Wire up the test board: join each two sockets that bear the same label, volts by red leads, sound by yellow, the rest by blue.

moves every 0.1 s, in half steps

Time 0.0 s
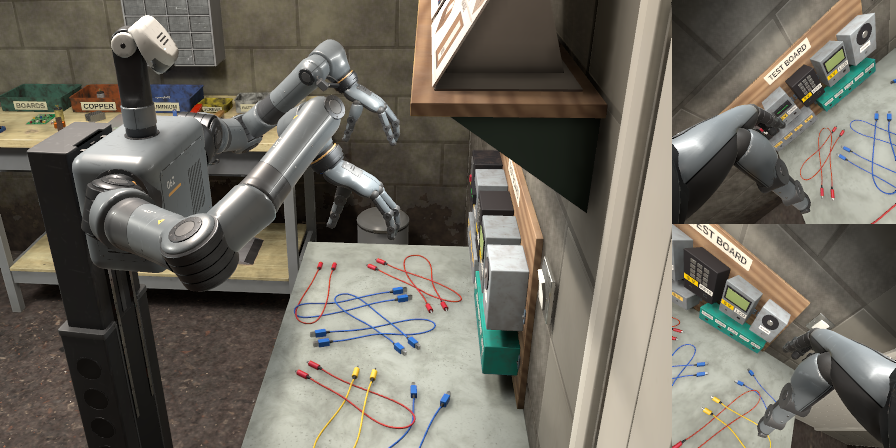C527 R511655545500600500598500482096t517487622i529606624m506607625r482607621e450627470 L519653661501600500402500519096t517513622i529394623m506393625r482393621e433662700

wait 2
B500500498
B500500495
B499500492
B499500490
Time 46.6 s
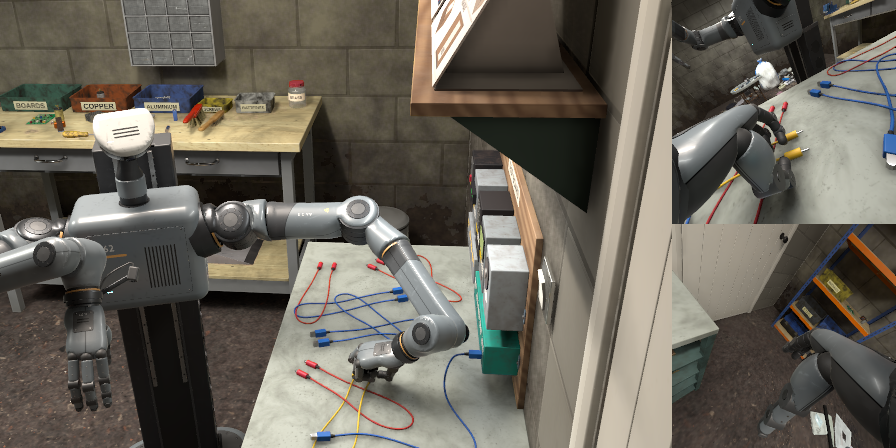C527 R394706496500600500521500402096t517487622i529606623m506607625r482607621e301678522 L516751552492596525598512486008t517471607i525436609m506456575r487460567e511683606

L506512506496494494500
L504508504
hold
hold
hold
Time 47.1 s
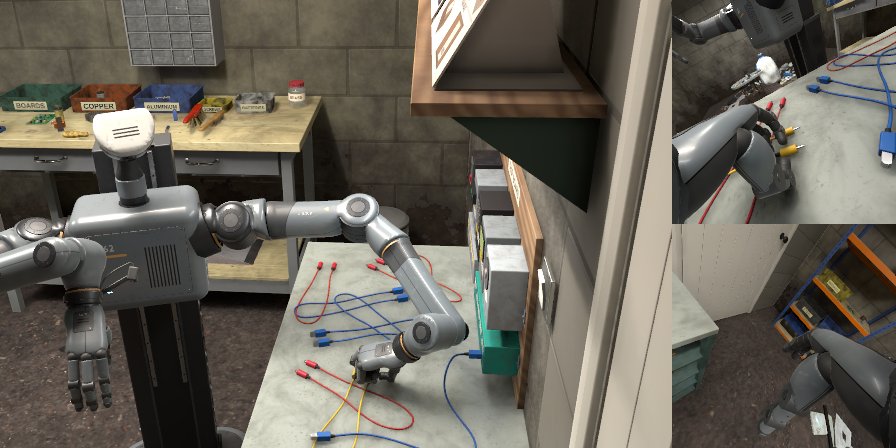C527 R394706496500600500521500402096t517487622i529606623m506607625r482607621e301678522 L517752552493597524599510488008t517471607i525436609m506456575r487460567e511683608

L500502498
L500506498500498500500e501500492
L500510500e501500492
L500510500
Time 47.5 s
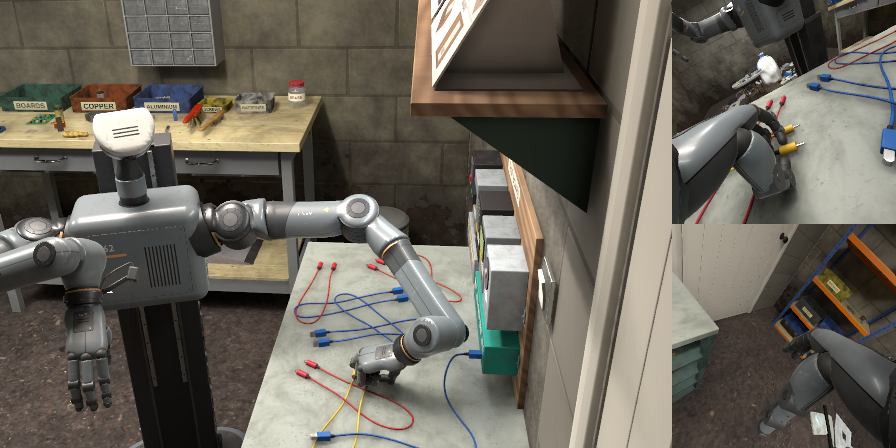C527 R394706496500600500521500402096t517487622i529606623m506607625r482607621e301678522 L517754552493597524599510488008t517471607i525436609m506456575r487460567e511683607

L500506500
hold
L500502500
hold
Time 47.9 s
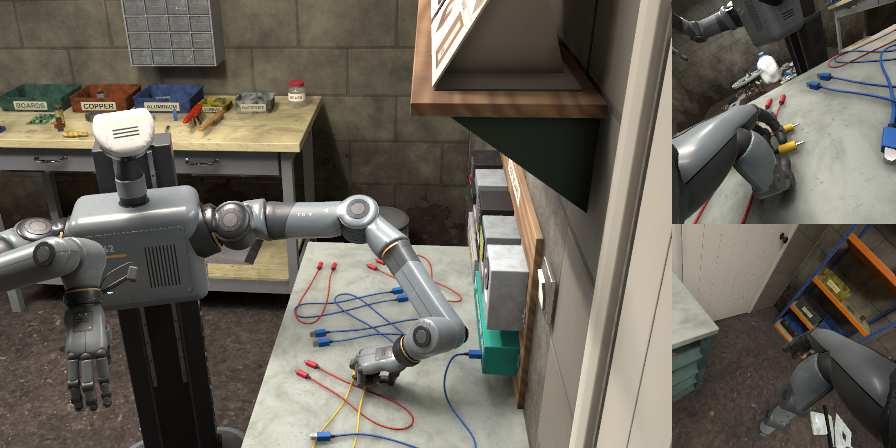C527 R394706496500600500521500402096t517487622i529606623m506607625r482607621e301678522 L517754552493597524599510488009t517471607i526436609m506456575r487460567e511683607

hold
hold
L506500500
L514500499500500496500
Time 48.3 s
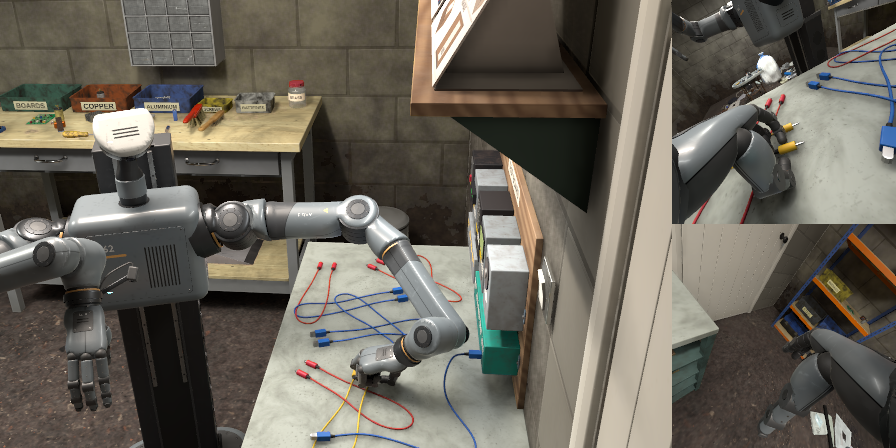C527 R393706496500600500521500402096t517487622i529606623m506607625r482607621e301678522 L518754552493597524599510488009t517471607i526436609m506456575r487460567e511683607

L516500497499500492500
L516500495497502490500
L516500495497502486500
L514500497495500484500
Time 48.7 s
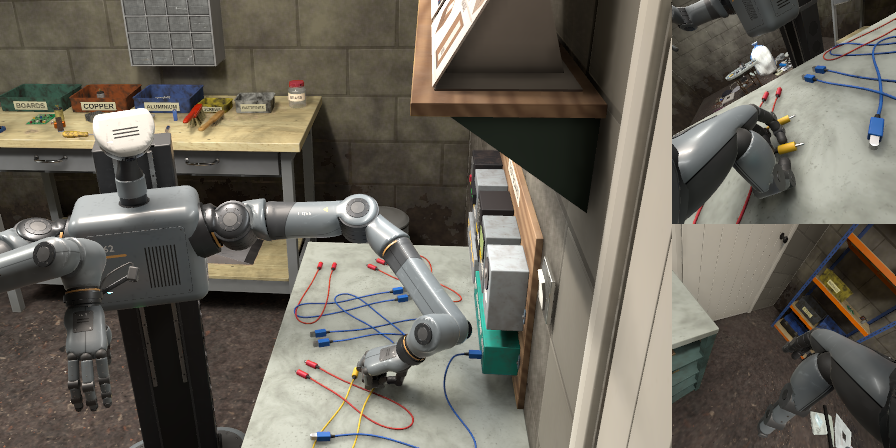C527 R394706496500600500521500402096t517487622i529606623m506607625r482607621e301678522 L522755551502598522599500488009t517471607i526436609m506456575r487460567e511682607

L504500498497500488500
L498500500
L496500500
hold
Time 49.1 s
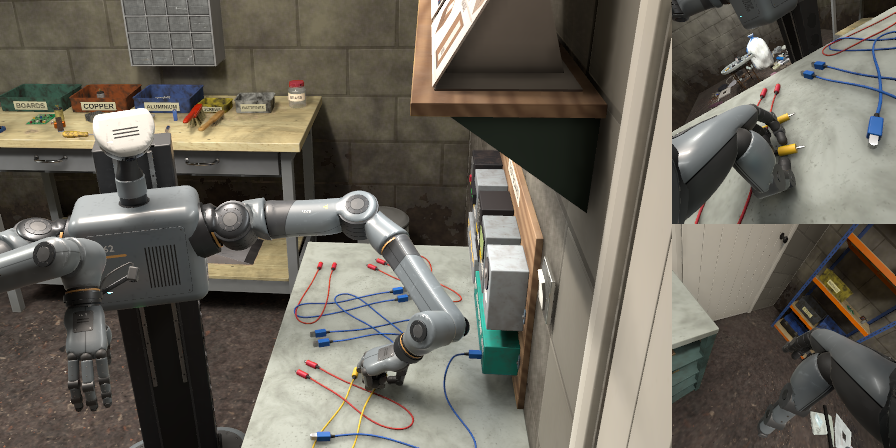C527 R394706495500600500521500402096t517487622i529606623m506607625r482607621e301678522 L522755551506598521599496488009t517471607i526436609m506456575r487460567e511681608

hold
hold
hold
hold
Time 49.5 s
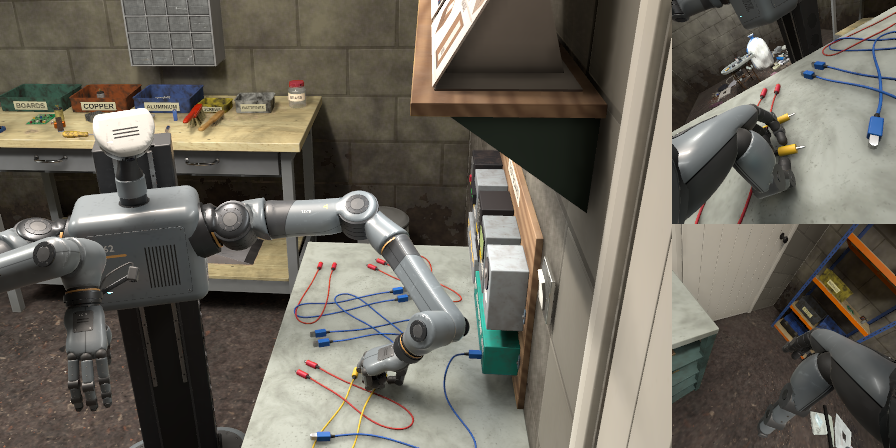C527 R394706496500600500521500402096t517487622i529606623m506607625r482607621e301678522 L522755551506598521599497488009t517471607i526436609m506456575r487460567e511681608

hold
L498500502498508500500
L496500502498516500500
L494498500500520500500
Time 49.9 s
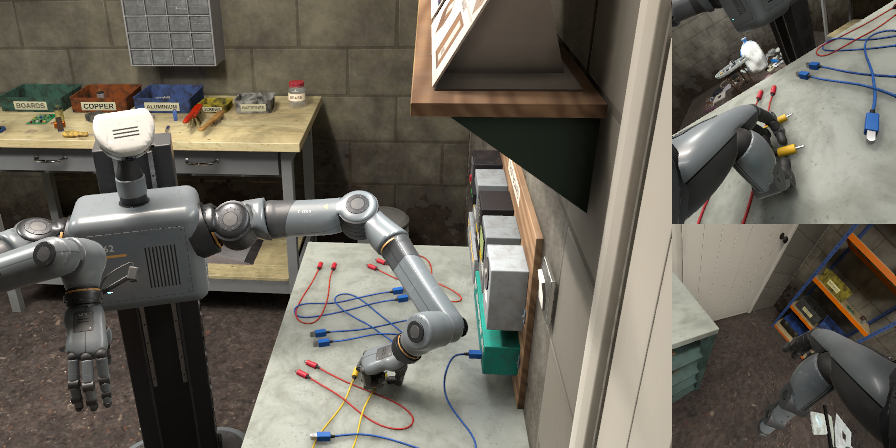C527 R394706496500600500521500402096t517487622i529606623m506607625r482607621e301678522 L521755551508598519598496480009t517471607i526436609m506456575r487460567e511681608

L494500500500520500500
L496504500500512500500
L498508500
L500510500
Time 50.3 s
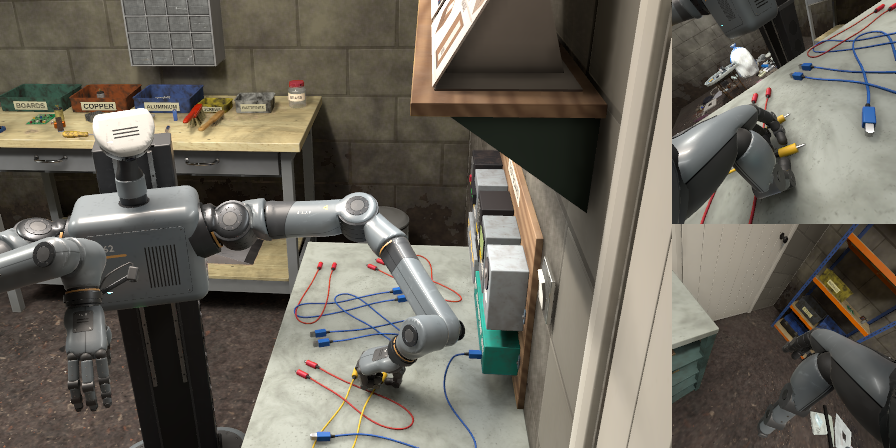C527 R394706496500600500521500402096t517487622i529606623m506607625r482607621e301678522 L521755551509598519596496473008t517471607i525436609m506456575r487460567e511681606

L500500500
hold
hold
hold
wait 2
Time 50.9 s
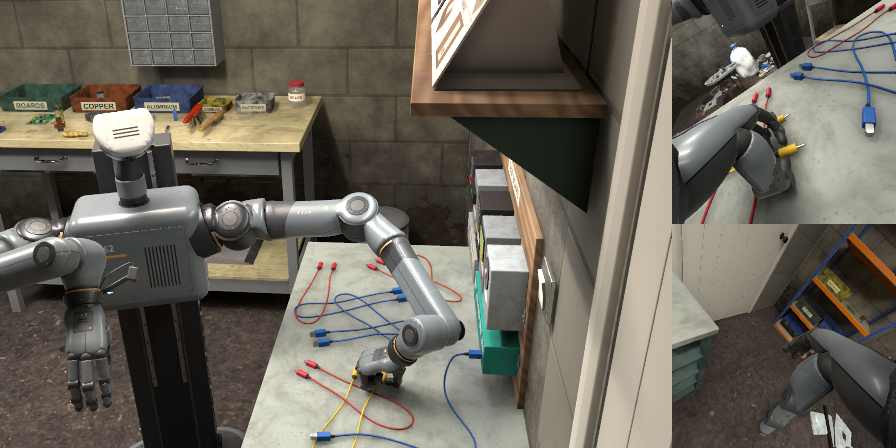C527 R394706496500600500521500402096t517487622i529606623m506607625r482607621e301678522 L521755551509598519596496473008t517471607i525436609m506456575r487460567e511681606

Lt500499500i500501500
L500500502t500495500i500505500
hold
Li500505500
Li500505500
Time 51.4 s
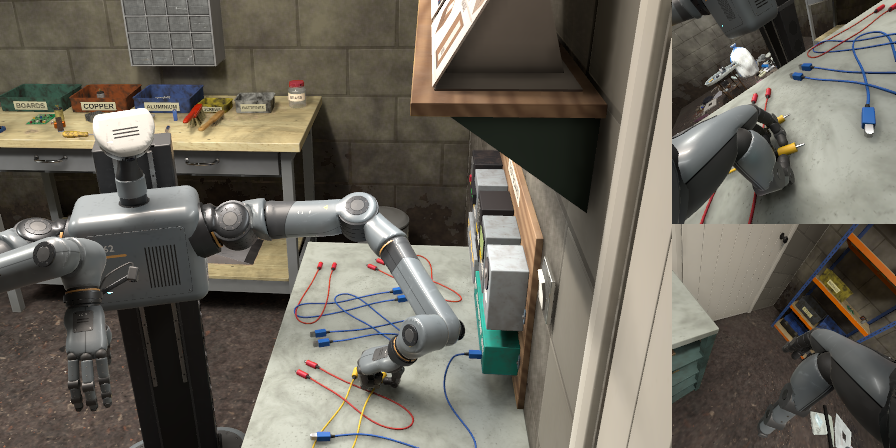C527 R394706496500600500521500402096t517487622i529606623m506607625r482607621e301678522 L521755551509598519596496473002t517467607i525441609m506456575r487460567e511681607

Lt501498498i500505497m500500499r500500499
Lt501490495i499510493m500500497r500500497
Lt503483491i499515489
Lt503483491i499515490m500500497r500500497
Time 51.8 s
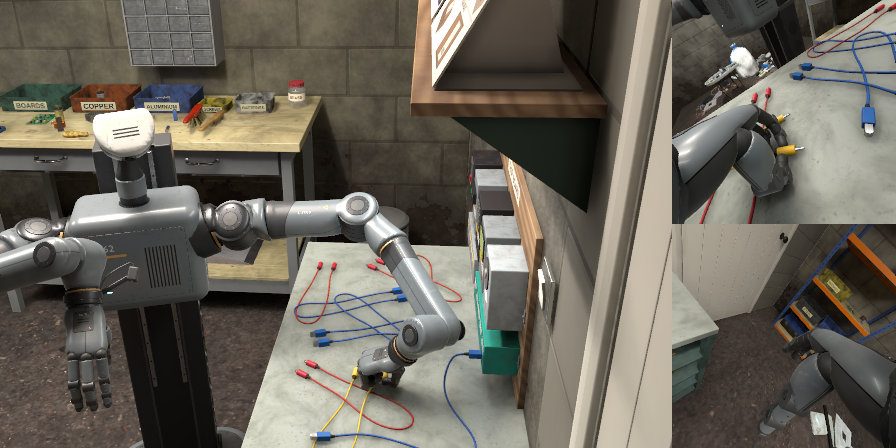C527 R394706495500600500521500402096t517487622i529606623m506607625r482607621e301678522 L521755551509598519596496473000t516465606i525444607m506456572r487459564e511681607

Lt504482492i499516491m500500497r500500497
Lm500500497r500500497
Li499516490m500500497r500500497
Li499517489m500500497r500500497
